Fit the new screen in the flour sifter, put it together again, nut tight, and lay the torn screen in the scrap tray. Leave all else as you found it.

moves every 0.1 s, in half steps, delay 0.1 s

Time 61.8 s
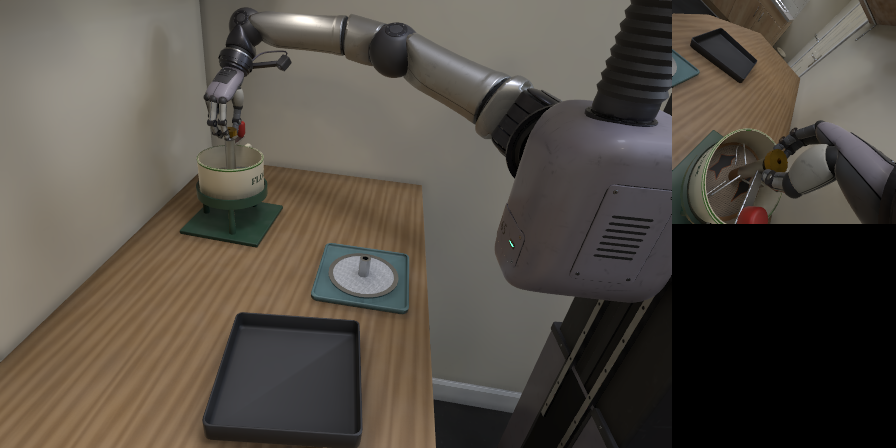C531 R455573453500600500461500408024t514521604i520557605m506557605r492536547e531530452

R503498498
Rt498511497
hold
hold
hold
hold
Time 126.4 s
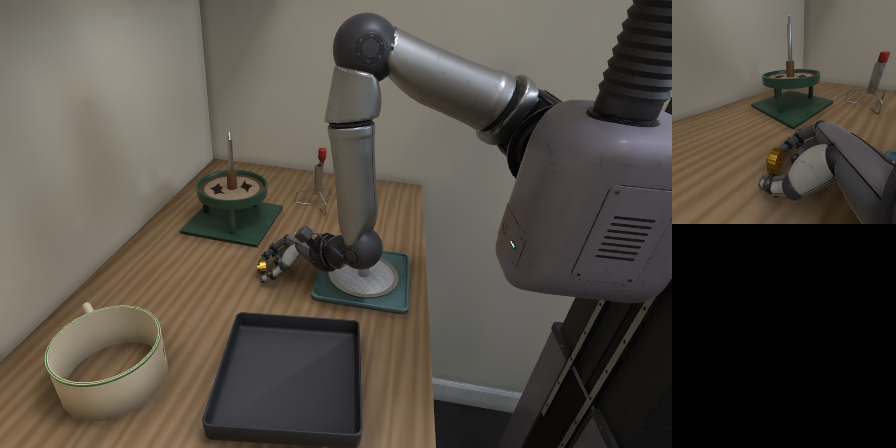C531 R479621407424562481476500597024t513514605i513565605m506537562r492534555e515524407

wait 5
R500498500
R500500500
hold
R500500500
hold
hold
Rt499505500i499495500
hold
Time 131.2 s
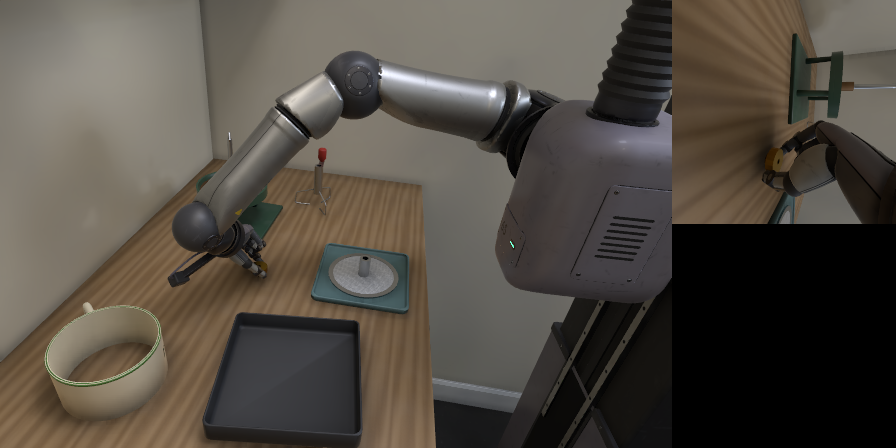C531 R477620407557581514477500597014t513521605i513557605m506538553r492536547e512535403

hold
hold
hold
hold
R502500499498500504500
R502504499497500507500
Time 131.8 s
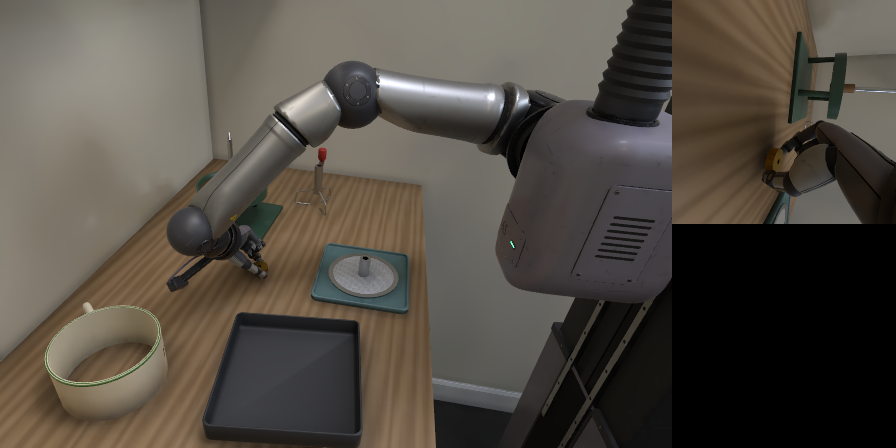C531 R477620407560579515477500597014t513521605i513557605m506538553r492536547e512538402

R503506501497500509500
R503508501
R502506499499500506500
hold
R502502499
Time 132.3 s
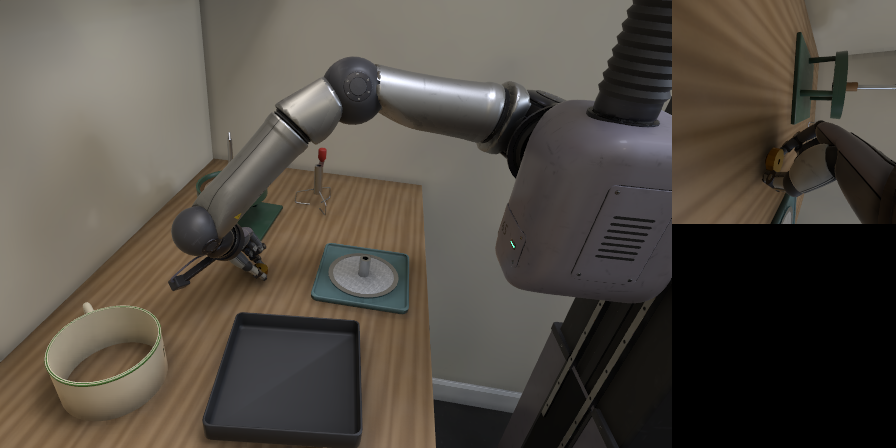C531 R477621407557581513477500597014t513521605i513557605m506538553r492536547e512537403

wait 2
Rt501506499i500495499
Rt501500500i500500501
Rt500498500i500502500
Rt500497500i500502500
Rt500496500i500503500
Rt500493500i500507500m500499502r500499502
Rt500495500i500508500m500499506r500499504
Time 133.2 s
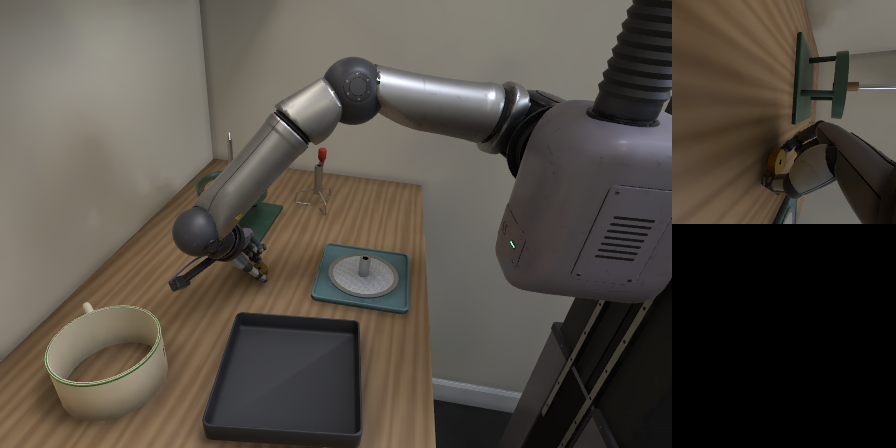C531 R477621407556582513477500597019t512517605i512560606m506538553r492536547e512537403

Ri501508500m500498506r500498505
Ri500503500m500499506r500499505
Rt501500500i500500499m500500504r500499504
R502488499i500499500
R502472499i500498500m500501502
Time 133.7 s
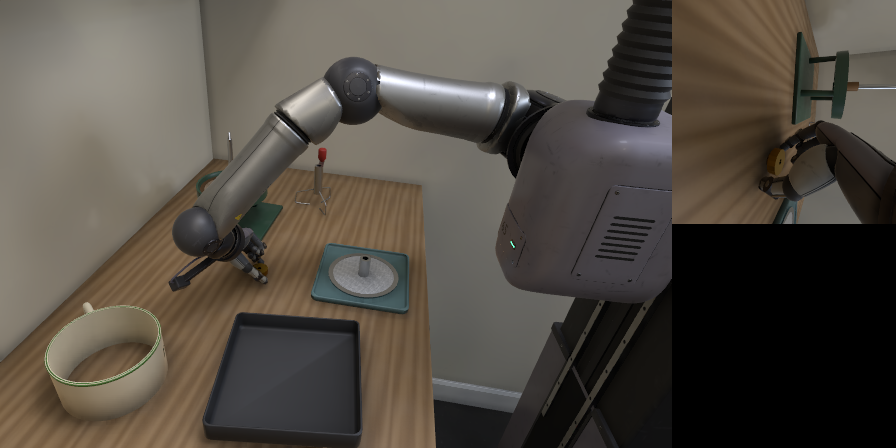C531 R477621407556582513477500597026t512513605i513567605m506536560r492534554e512537403

R501448502499500503500i500499500r500500501
R502426503501502504500
R504414514500504514500
R507416532497508528500e532400534
R510422551496512548500
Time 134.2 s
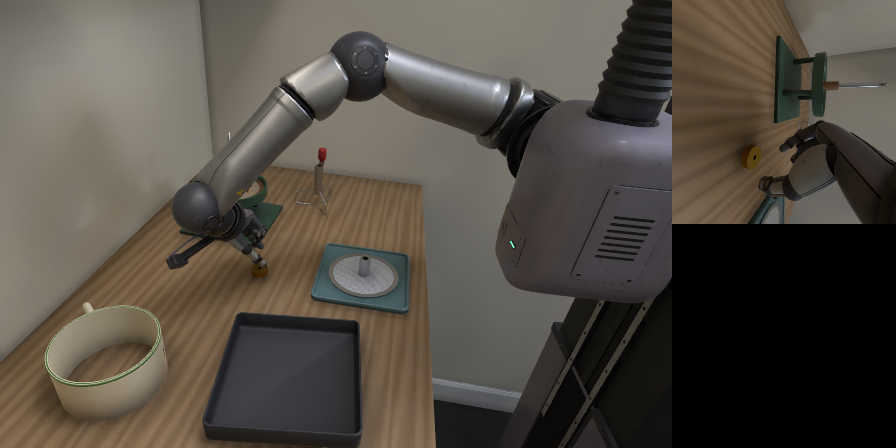C531 R477612408554583513477500597026t513513605i513566605m506537562r492534555e513529405

R514430568495518564500
R517434580494520574500
R520436583493522579500
R521438585494522581500
R521440585494524584500
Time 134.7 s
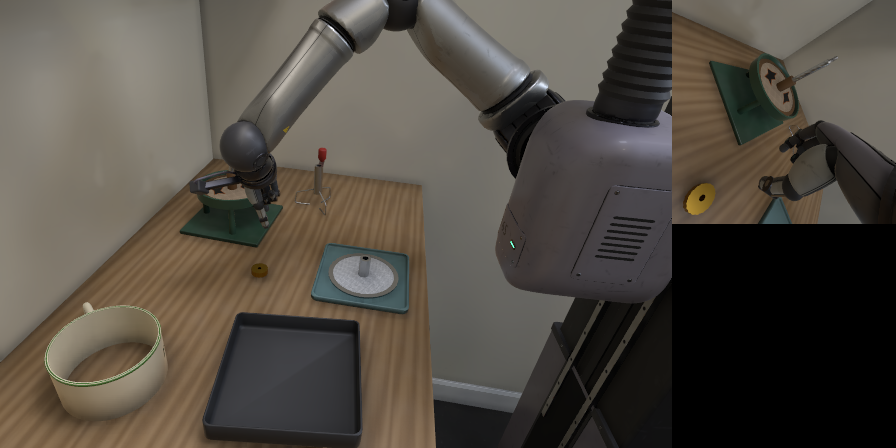C531 R477598422514599506490496599026t513513605i513566605m506537562r492534555e524507416

R518444584494524584500
R508450584495526583500
R489464580500528579500
R464482575504534574500
R444498567507536568500
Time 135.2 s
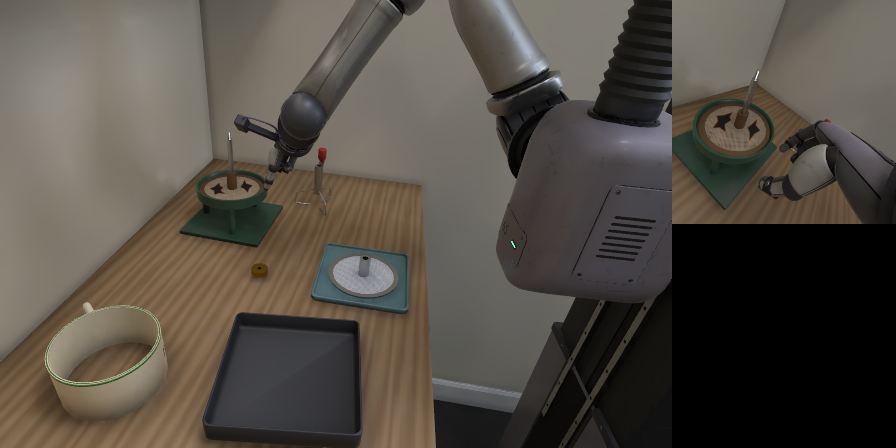C531 R477589439461592505509498600026t513513605i513566605m506537562r492534555e539493422

R435510558508534559500
R441512544510528547500
R456508532508520533500
R473504518504514521500
R485502510
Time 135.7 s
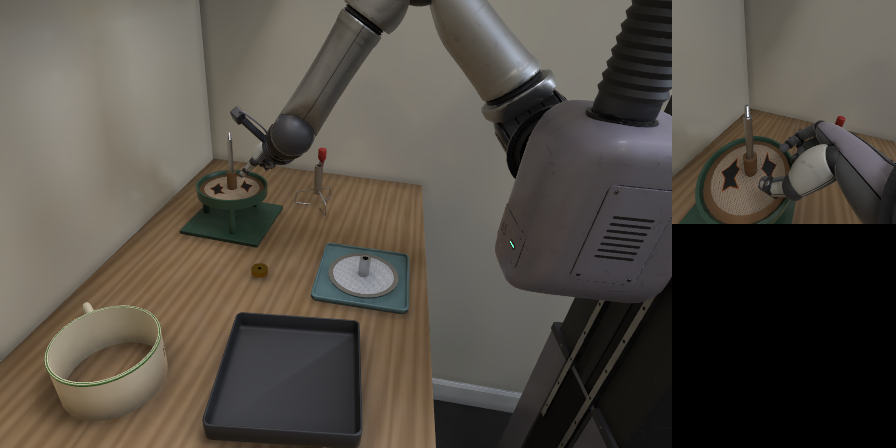C531 R465590449435574520528499596026t513513605i513566605m505537562r492534555e532499419

R493500504502504506500
hold
R499498498
hold
hold
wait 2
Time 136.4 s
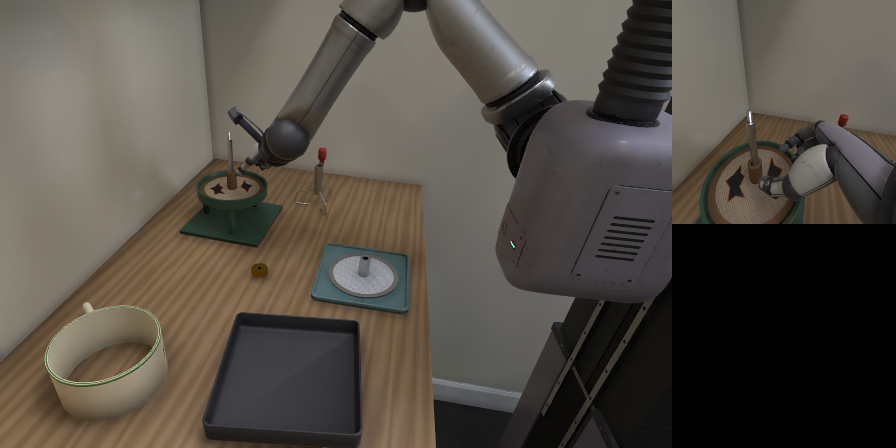C531 R464590450433571522531500595026t513513605i513566605m505537562r492534555e530501419

R502498496
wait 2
R490508499t500502500i500498500
R479520504t500507499i500494500m500500499r500500499
R467530508t500502500i500499500m500499500r499500500
R463534510t500506499i500495499m500500499r500500499
R465534509t500499500i500501500m500500501r500500501
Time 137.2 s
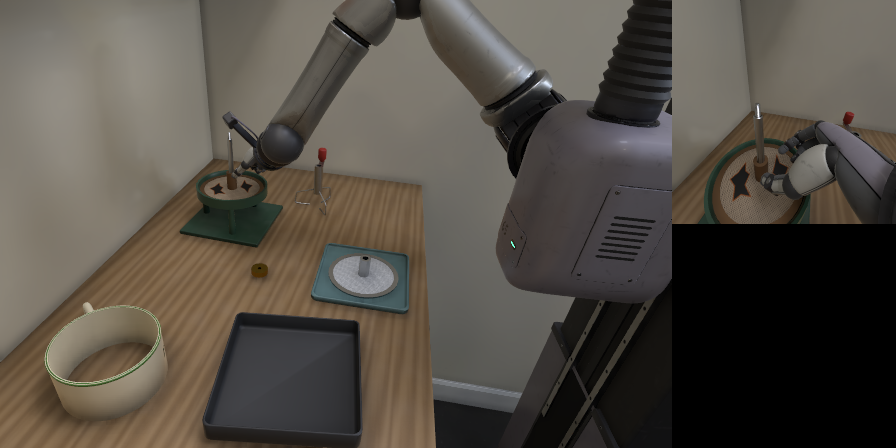C531 R460593451433571522531500595020t513517604i513562605m506537562r491534555e528503419

R471530507501500502500t500503500i500496500m499500500r501500500
Rt500498501i500501501m500500501r500500501
R491510501t500499500
Ri500501500
hold
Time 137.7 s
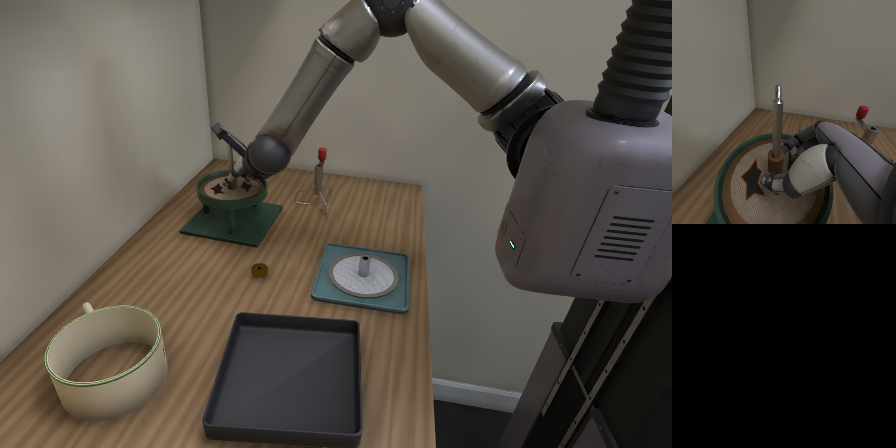C531 R456598452433571522531500595019t513517605i513562606m505537563r492534556e524509419

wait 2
Rt500504500i500496500
Rt500505500
Ri500496500
Rt500504500i500495500
Rt500503500
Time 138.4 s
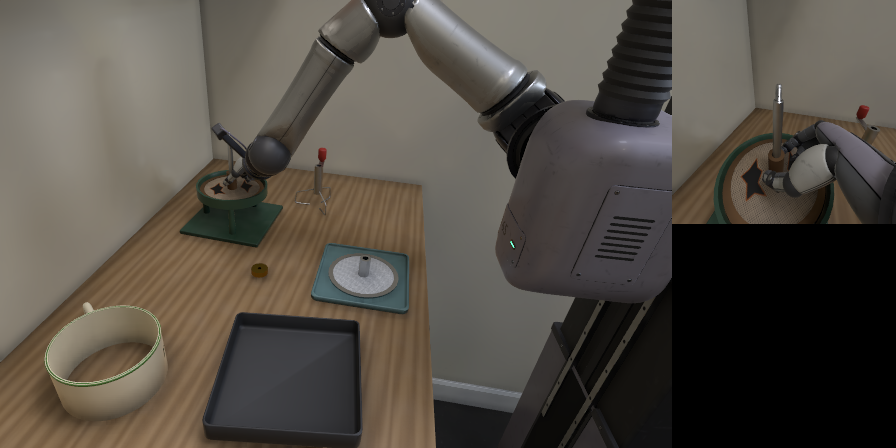C531 R456598452433571522531500595013t513521604i513558605m506537563r492534556e523510419

Rt500503500i500495500
Rt500503500i500495500
Rt500504500i500499500
Rt500501500i500498499
Rt500504499i501493498m500500499r500500499
Rt501508498i502489497m500500497r500500497
Rt501509497i502489497
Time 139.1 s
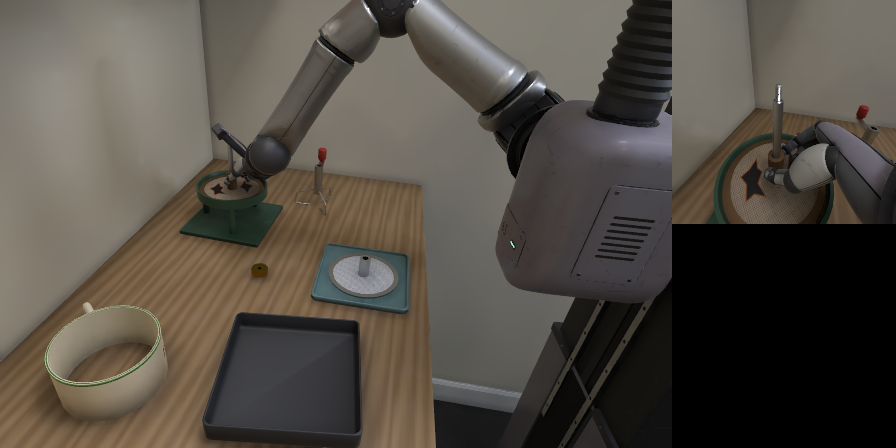C531 R456598452433571522531500595007t513525605i513553605m506537562r492534555e523510419

R501494497t501510497m500500497
R501482497i501490497m500500497r500500498e506488494
R501464497r500500498
R501444497m500500497r500500498
R501426497
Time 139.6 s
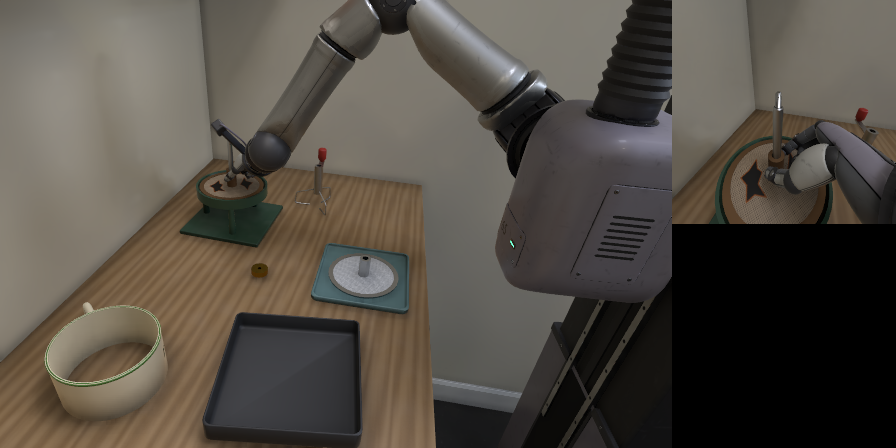C531 R456595453433571522531500595007t513526604i513552605m506537558r492534552e524508419

R502408496m500500497r500500498
R502396496
R502388496
R502388499m500501498r500501498
R502392499
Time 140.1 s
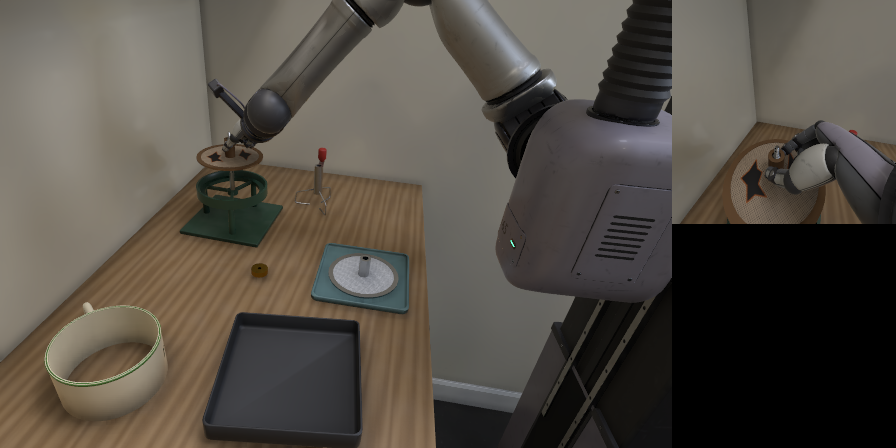C531 R456578452433571522531500595007t513526604i513553605m506537554r492534549e532499419

R501400494
R501420483500498500500
R498440468500494500500r500501499
R497464445500486500500
R493480418500480500500
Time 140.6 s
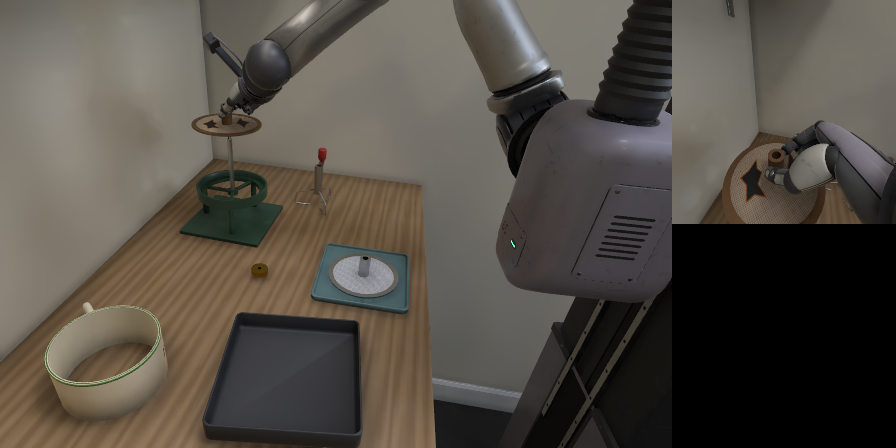C531 R456562450432571521529500596007t513526604i513552605m506538553r492535547e540492421

R489492387500472500500
R487498362500466500500e505488451
R486498343500460500500e504488445
R485500334500456500500e503492443
R485500330500456500500
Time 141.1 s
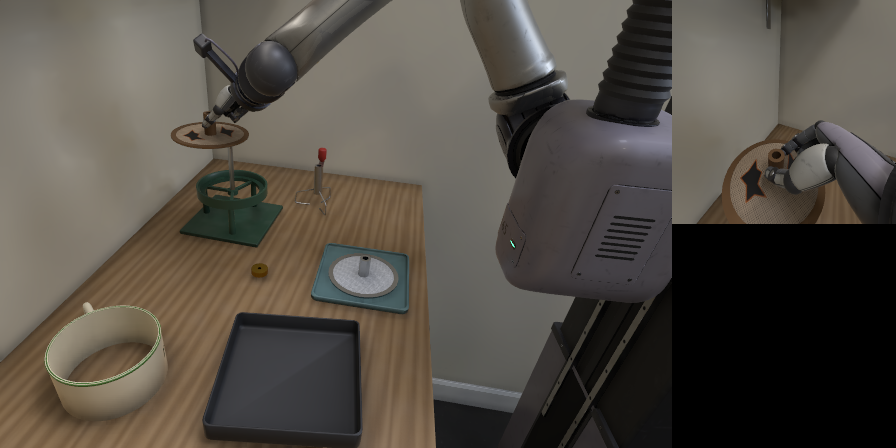C531 R453560427430571507510500600007t513526604i513552605m506538553r492536547e542489414

R484502328500456500500
R484500328498456501500
R484500328498456501500
R484500328500454500500
R484500328500454500500
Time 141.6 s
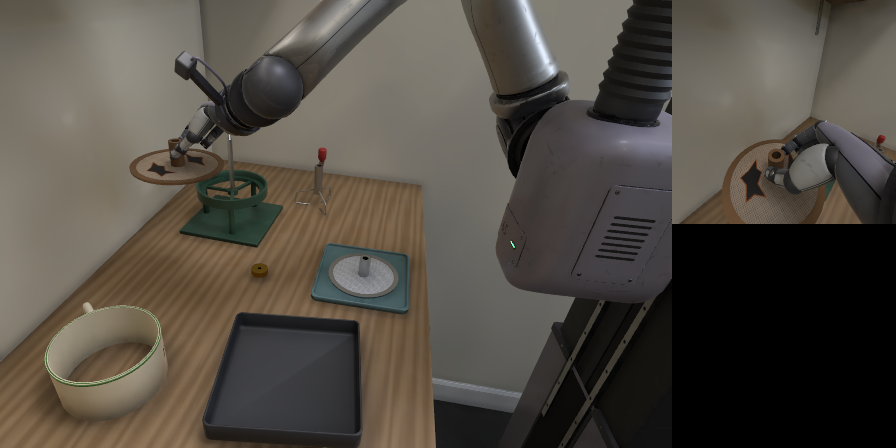C531 R450561394430571487481500598007t513526604i513552605m506538553r492536547e541489404

R484500328500454500500e482520445
R483500331500456500500
R485500344500460500500
R487500362498464501500e469532475
R489500394498472501500e471528488
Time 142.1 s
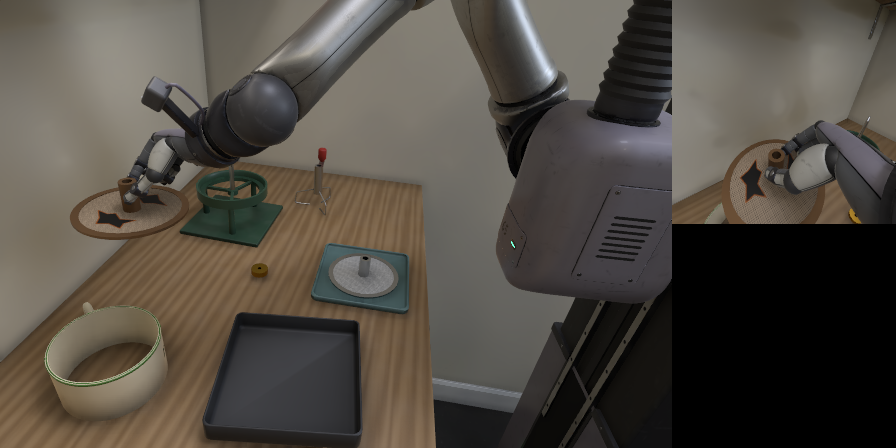C531 R446561362437571468454500589007t513526604i513552605m506538553r492536547e538493394

R493500425498480501500
R497498456
R499498477
hold
hold
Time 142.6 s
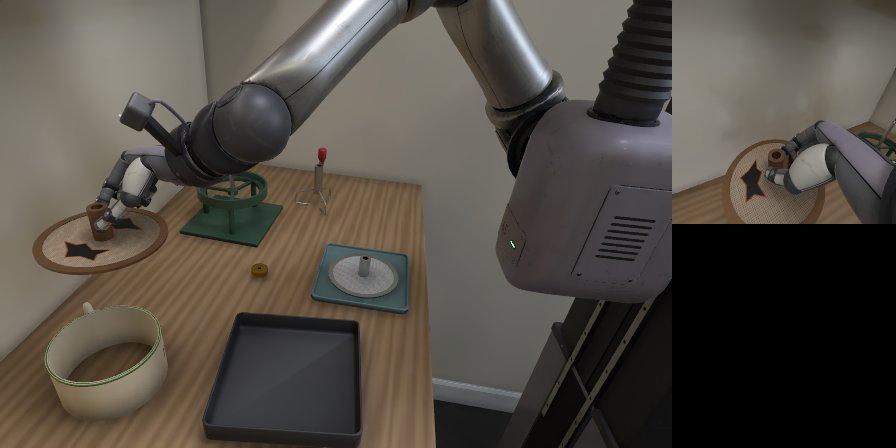C531 R445561349441571461445500583007t513526604i513552605m506538553r492536547e534497391

R502498499
hold
hold
hold
hold
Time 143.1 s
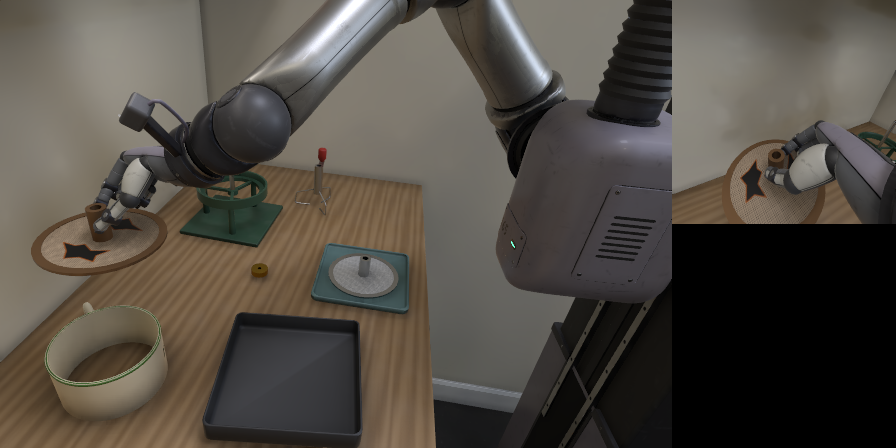C531 R445561349441570461444500583007t513526604i513552605m506538553r492536547e534497391

R501498502
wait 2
R503498501 B497500500
B487498500
B472497500
B458495500
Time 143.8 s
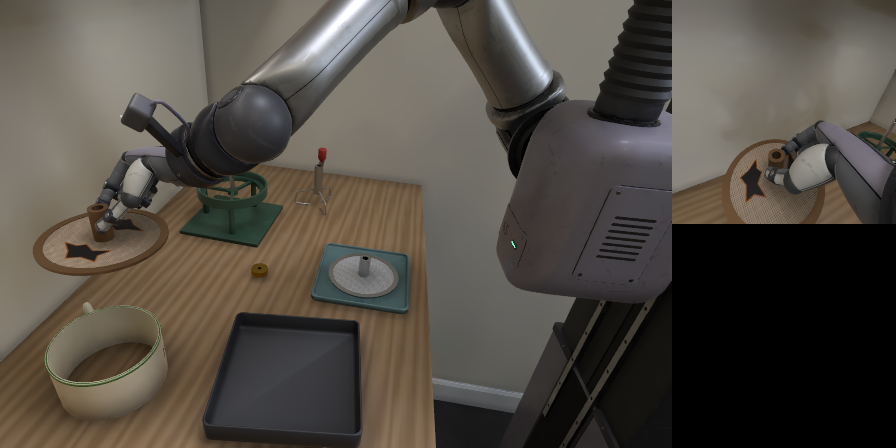C531 R446562349441571461444500583007t513526604i513552605m506538553r492536547e536497392

B447494499
B440492499
B437492499
B438492499
B443493499
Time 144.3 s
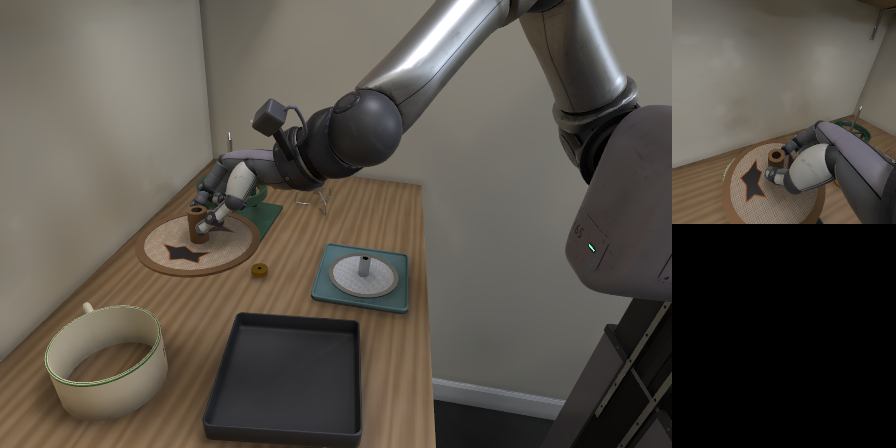C531 R474561351441570461445500583007t513526604i513552605m506538553r492536547e563497393

B451494500
B463496500
B477497500
hold
hold
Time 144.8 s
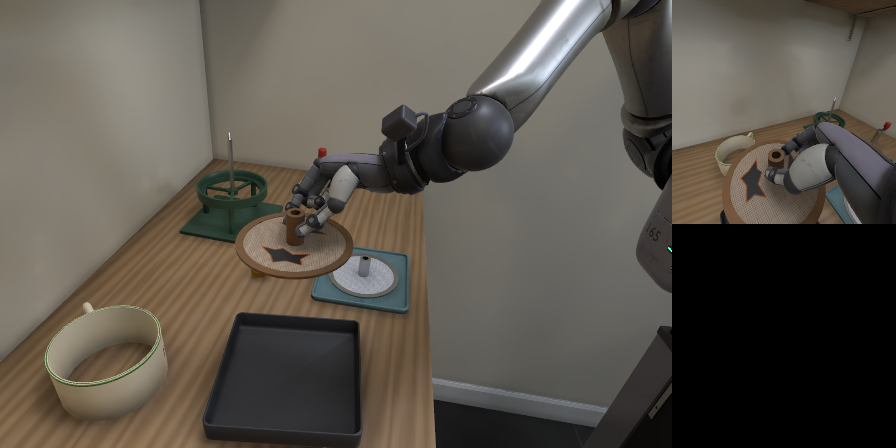C531 R498560352440570461445500583007t513526604i513552605m506538553r492536547e585497393

hold
hold
hold
hold
hold
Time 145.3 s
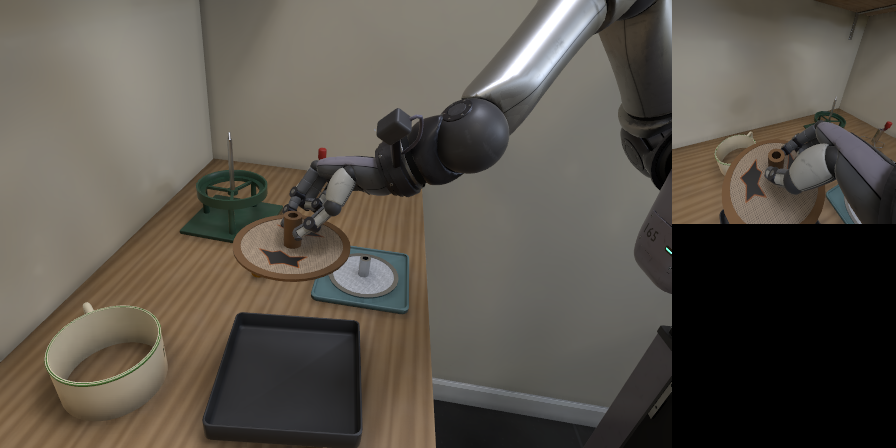C531 R497561352441570461445500583007t513526604i513552605m506538553r492536547e585497394

hold
R502516499
R502536499e481518501
R502570496e467534498
R501598497502500499500e452552501
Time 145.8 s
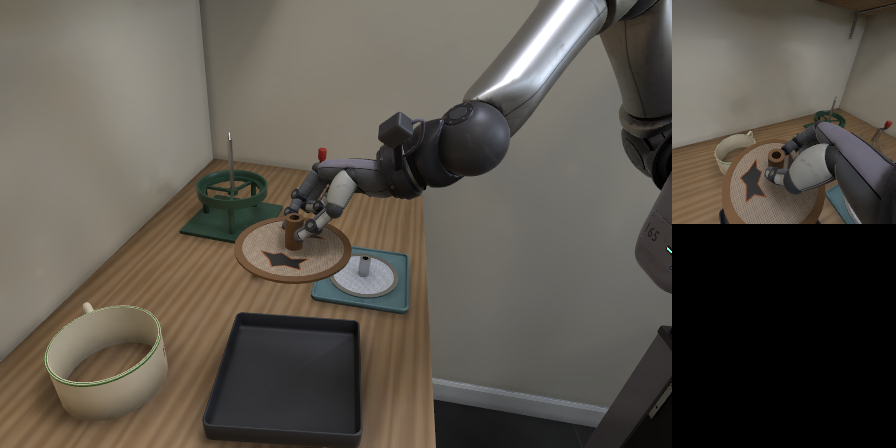C531 R497562352441570461445500583007t513526604i513552605m506538553r492536547e585498393

R501622494e442570500
R501634494503500501500e436586505
R503640493e434600506
R503642493e438608505
R504642495503500501500e446614505
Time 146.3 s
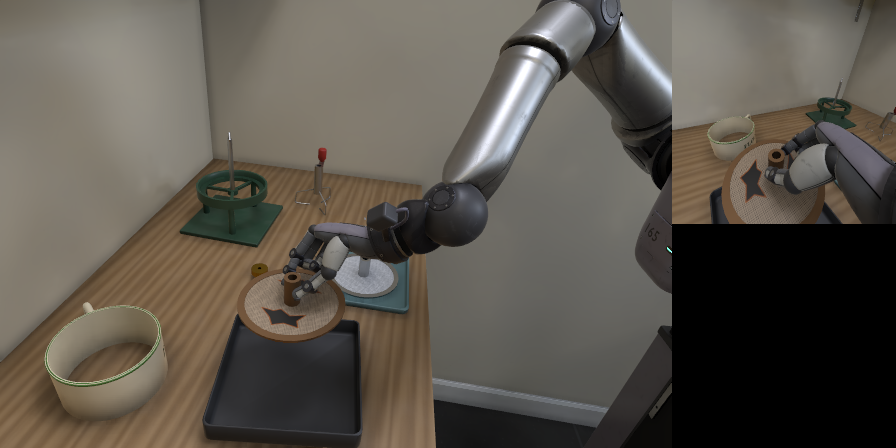C531 R496585351441571462445499583007t513526604i513552605m506538553r492536547e574511394

R504638495e455616501
R502620496e466604496
R502600496e477588498
R503572498e484568498
R503552498e490552507
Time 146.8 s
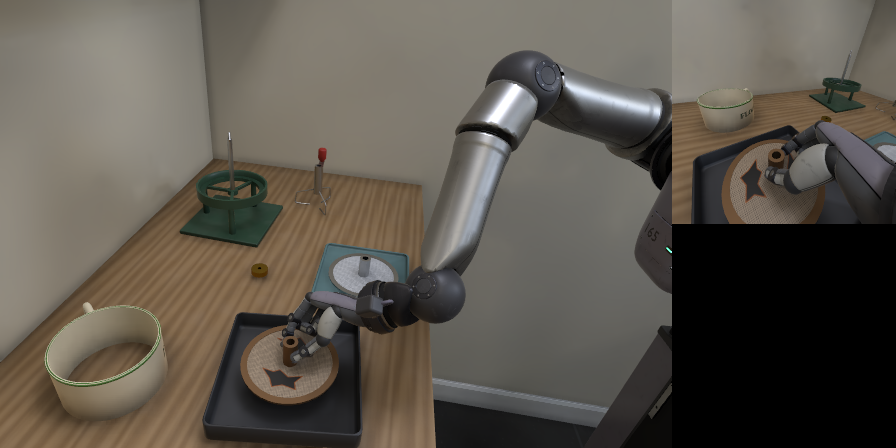C531 R496610350441572463445498583007t513526604i513552605m506538553r492536547e566531394

hold
R503514501
hold
hold
hold
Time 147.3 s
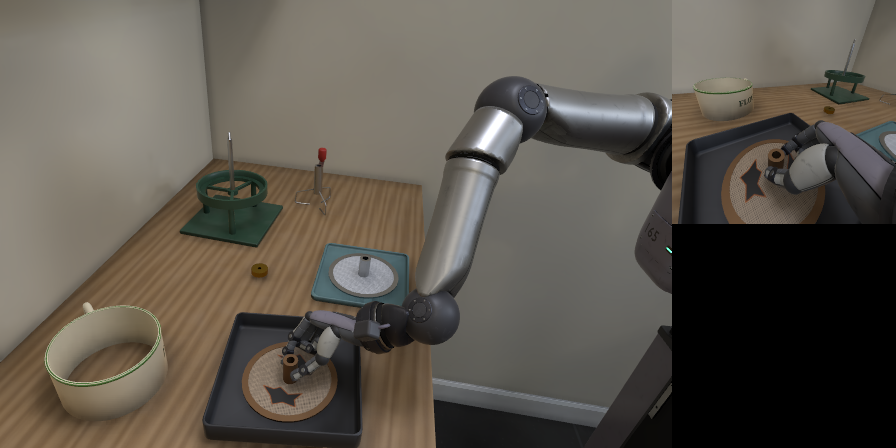C531 R497616350441571463445498583007t513526604i513552605m506538553r492536547e564538395

hold
Rt501507498i501492498
Rt500502499i500497499
Rt500499500i500501500
Rt500498500i500502500
Rt500497500i500503500
Rt500496500i500504500
Rt500493500i500508500m500498503r500499504
Rm500500505r500498505
Rt499496500m500500505r500498505
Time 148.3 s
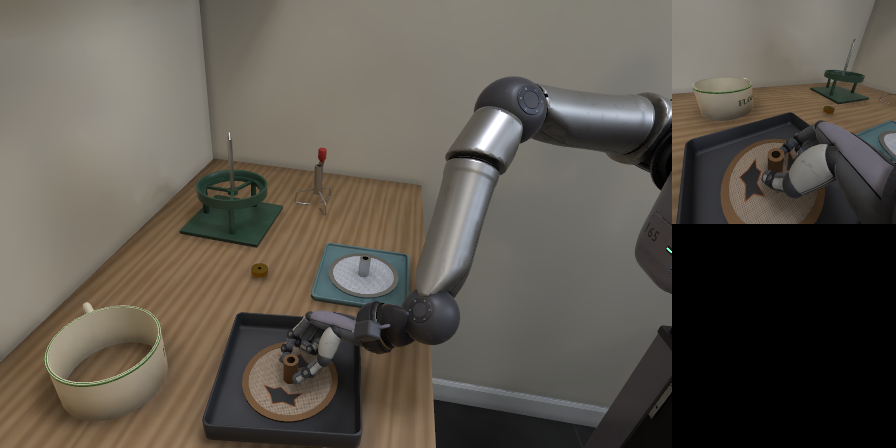C531 R497617350441572463445498583017t513519604i513560605m506537554r492535549e564538395

Rm499500505r500499505
R502496499m499500504
R507482503m500499504
R512464507m500500502
R521440513
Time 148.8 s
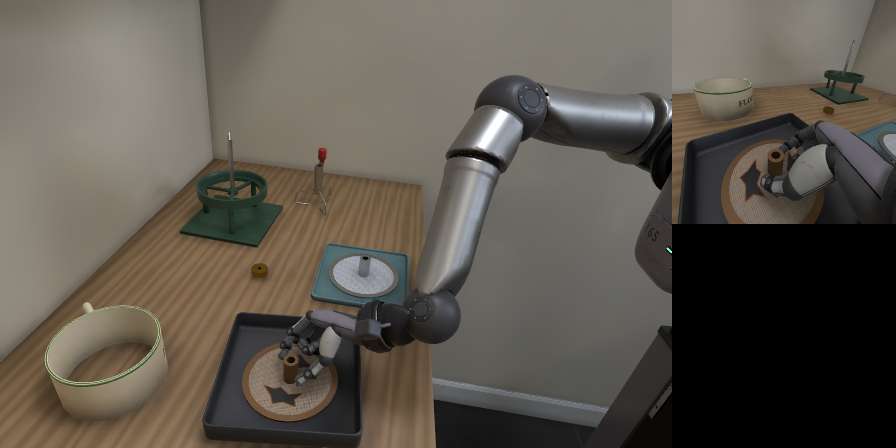C531 R497616350441571463445498583021t513516604i513563605m505536562r492533555e564538395

R528424520
R537420530500504500500
R545430545500508500500
R552452563500516500500
R561472580500520500500
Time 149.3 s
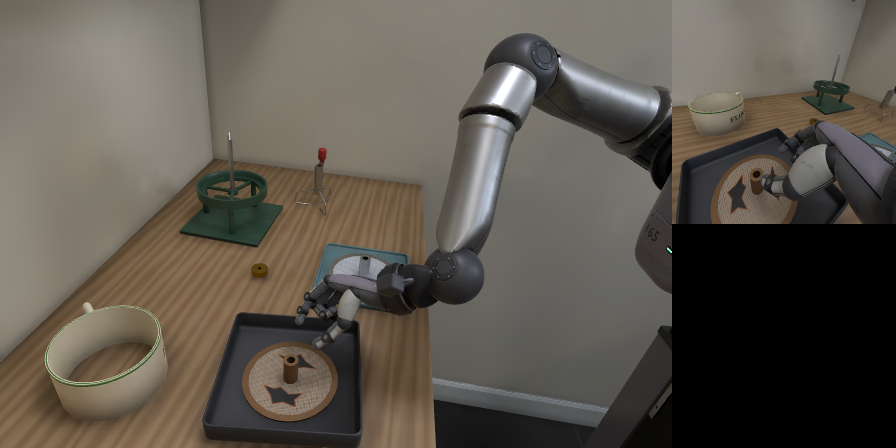C531 R503603356440571464447498585021t513516604i513563605m505537562r492533555e566525401

R571488602500526500500
R582496618500532500500
R589498633498536501500
R593498638498538501500
R594500639497538499500
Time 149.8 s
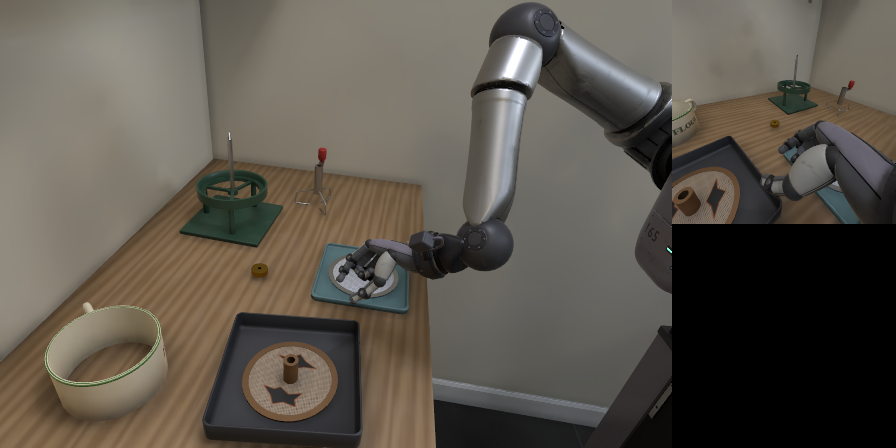C531 R517600377434571475463498593021t513516604i513563605m505537562r492533555e569517411

R593500638499538498500
R585500626499536498500
R573504612500532500500
R550516592500526500500
R528532573500522500500
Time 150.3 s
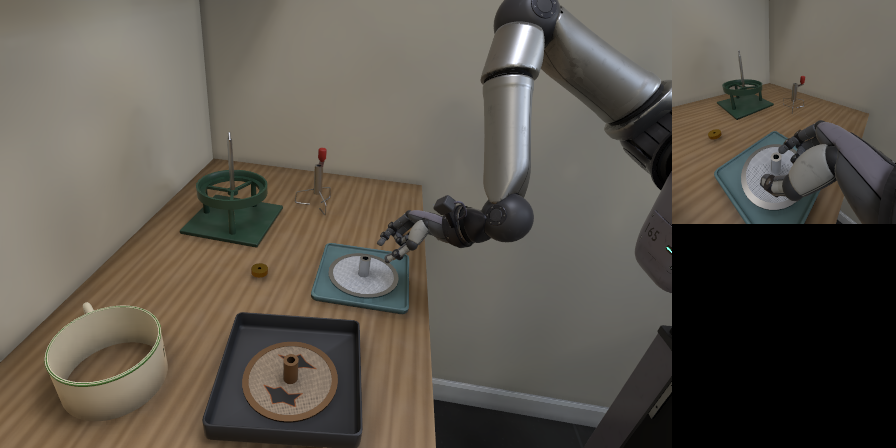C531 R533601402430571489485500599021t513516604i513563605m505537562r492533555e574513425

R505538547
R492538527
R488528511
R489518502
hold
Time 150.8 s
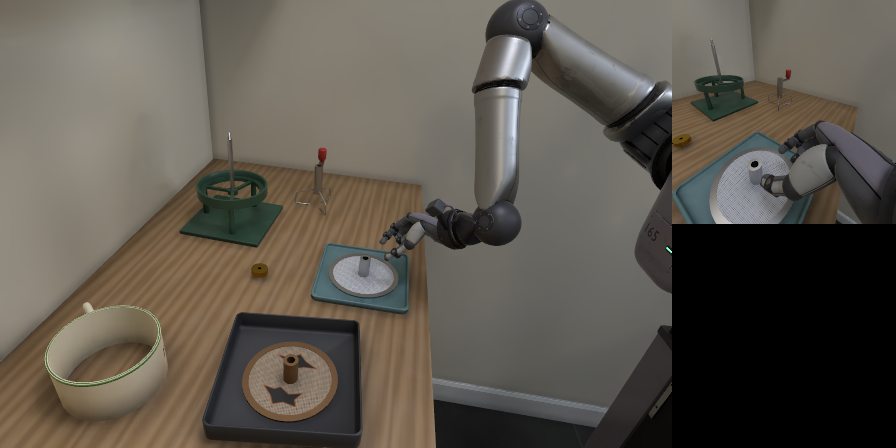C531 R533607410430571495493500600021t513516604i513563605m505537562r492533555e573517429

R497504499
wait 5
R501498497
hold
hold
R489510495t500503500i500497500
R478522496t501507499i501492499m500500498r500501499
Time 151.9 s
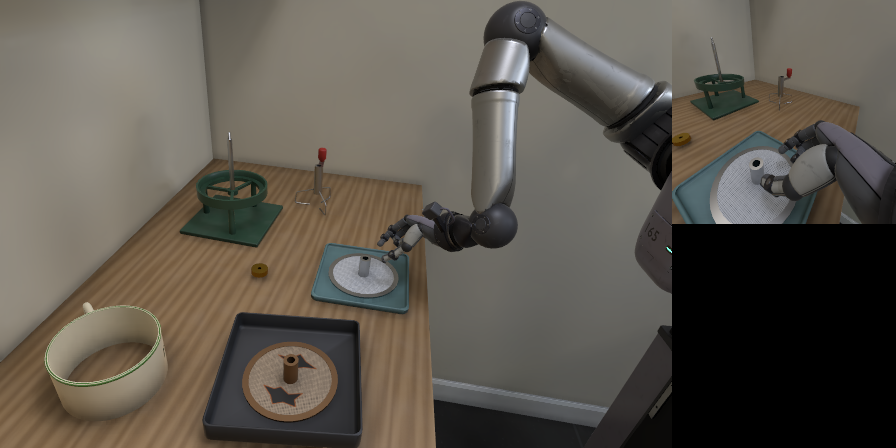C531 R532608410430571495493500600021t513516604i513563605m505537562r492533555e573518428

R469532494500502500500t500502500i500497500m500500501r500500501
R465534495t500498500i500502500m500500501r500500501
R468532495i499504500
R472528495
R482518498
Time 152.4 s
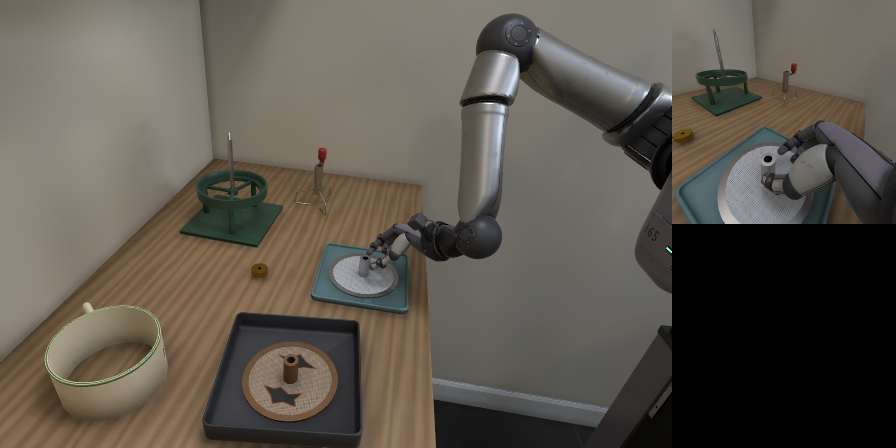C531 R527613409430571495494500600019t513518604i513561605m505537562r492534556e570522426

hold
hold
R499500498
hold
hold
Rt500504500i500497500
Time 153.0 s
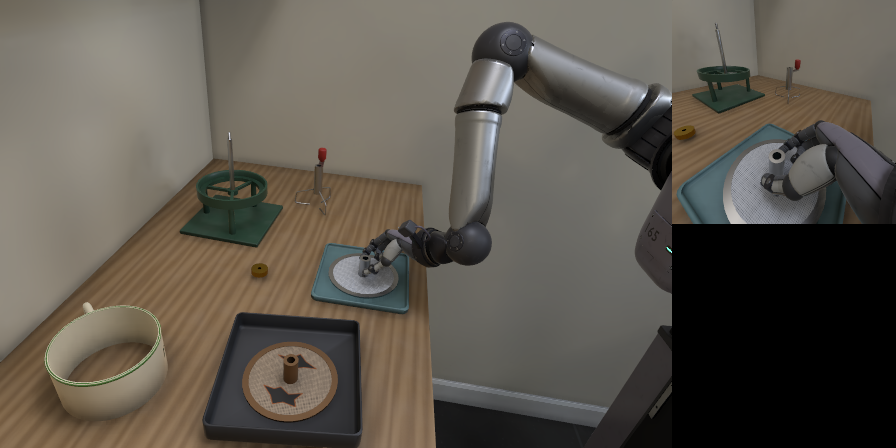C531 R525616409430571495494500600020t513517604i513562605m505537562r492534556e569525425

Ri500496500
Rt500504500i500496500
Rt500503500i500496500
Rt500503500i500496500
Rt500503500i500496500
Rt500503500i500496500
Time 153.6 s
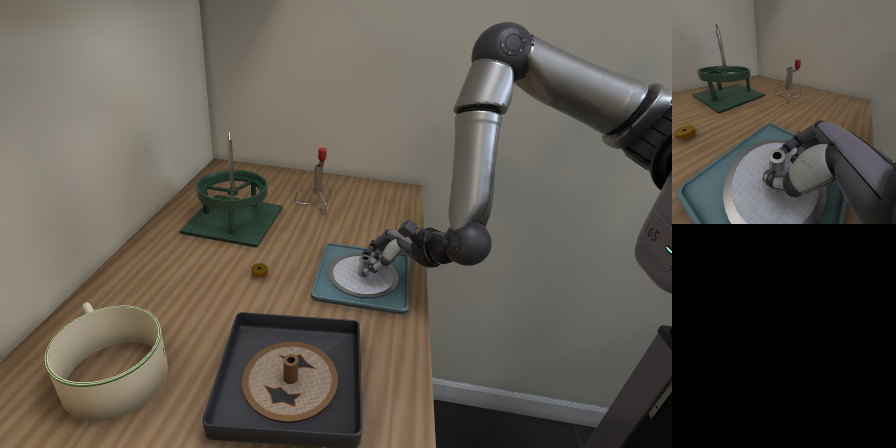C531 R525616409430571495494500600012t513522604i513556605m505537562r492534556e569525425

Rt500503500i500496500
Rt500503500i501495500
Rt500501500i500498500
Rt500505499i501495498m500500499r500500499
Rt500509497i501491496m500500497r500500497
R502496499i501491497
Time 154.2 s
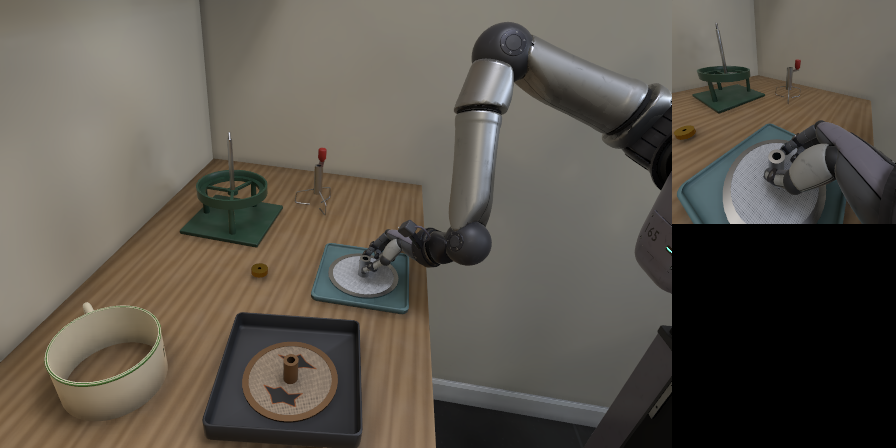C531 R525616409430571495494500600008t513524604i513552605m505537562r492534555e569525425

R502482499t501510497i501491497m500500497
R502462499m500500497r500500498
R501432497r500500498
R502408499m500500497r500500498
R501386502
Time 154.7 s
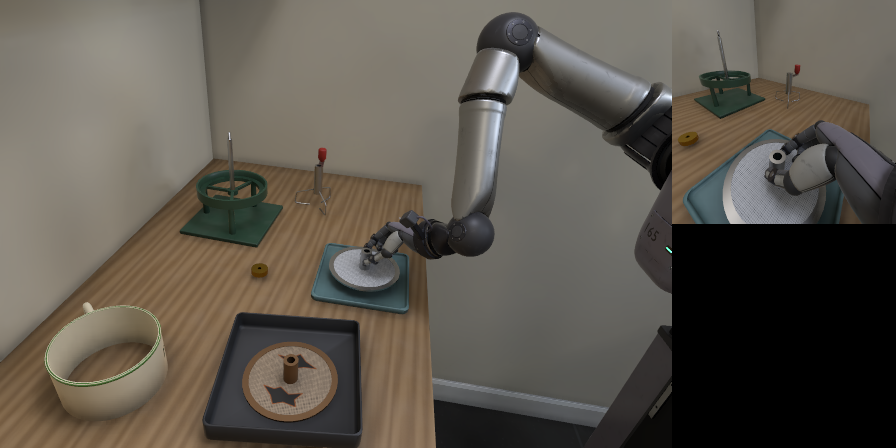C531 R525610409430571495494500600007t513525604i513552605m505537557r492534551e570521426

R500376507500502500500m500500498r500500498e562420538
R493374519500506500500m500500498
R486378536500510500500
R476388562500516500500m500500498r500501498
R468398584500520500500
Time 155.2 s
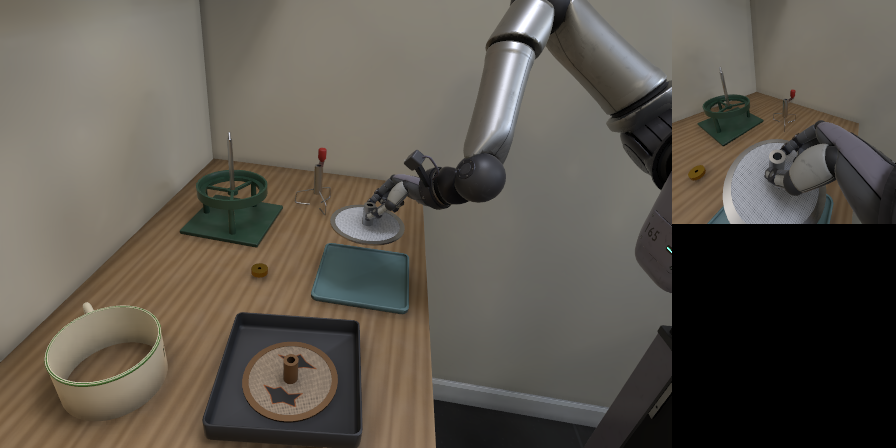C531 R523587413430571497497500600007t513525604i513552605m505537554r492534549e581507433

R461410606501526502500
R454420621501530502500
R450426630501534502500i501491498m500501499r500501499
R450430630500534500500
R455436622500532500500
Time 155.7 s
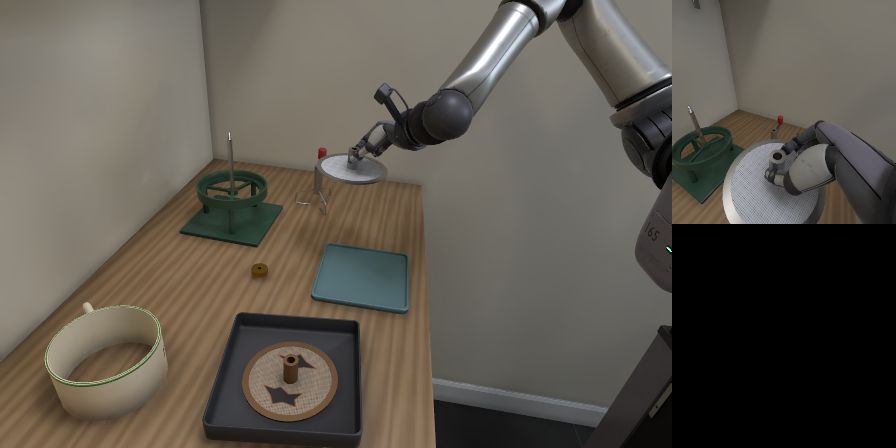C531 R515571435430571510515500599007t513525604i513552605m505538553r492535547e592501442

R462444608500528500500
R469454583501522502500
R479466558501516502500
R487478535
hold
